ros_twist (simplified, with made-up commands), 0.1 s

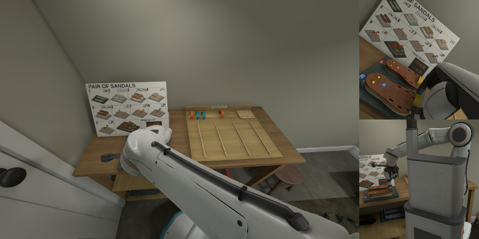R 130 485 886, 4 3 -100, 69 72 5, 20, tips 21 38 176, 22 94 177, 9 64 89, -15 61 79, -31 60 72. Base. Head 43 46. Camera -2 212 1386, 51 47 -72, 68 -73 0

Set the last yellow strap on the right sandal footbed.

twist: {linear: {x: -0.003, y: 0.002, z: -0.007}, angular: {x: 0.01, y: 0.01, z: -0.03}}
gripper: {position: 0.005}
thumb: {thumb_x: 0.000, thumb_y: 0.000, thumb_z: 0.000}
index: {index_x: 0.000, index_y: 0.000, index_z: 0.000}
middle: {middle_x: 0.000, middle_y: 0.000, middle_z: 0.000}
ring: {ring_x: 0.000, ring_y: 0.000, ring_z: 0.000}
little: {little_x: 0.000, little_y: 0.000, little_z: 0.000}
cmd_vel: {linear: {x: 0.000, y: 0.000}, angular: {z: 0.00}}
head: {pan: 0.00, tilt: 0.00}
